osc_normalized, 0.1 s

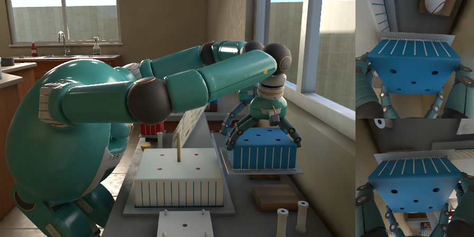R 615 -122 187, -6 25 -97, -96 -26 0, 126, tips 0 -88 137, 12 88 137, -12 87 138. L 587 -17 187, 7 -25 -97, 97 26 0, 126, tips 0 87 138, 12 -89 137, -12 -87 138. Base. Camera 623 -939 474, -27 93 -26, 96 28 -2

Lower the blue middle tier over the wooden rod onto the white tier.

[-0.075, 0.001, 0.062, 0.000, 0.000, 0.000, -1.00, 0.000, 0.000, 0.000, 0.000, 0.000, 0.000, 0.000, 0.000, 0.000, -0.077, -0.001, 0.062, 0.000, 0.000, 0.000, -1.00, 0.000, 0.000, 0.000, 0.000, 0.000, 0.000, 0.000, 0.000, 0.000, 0.000, 0.000, 0.000]
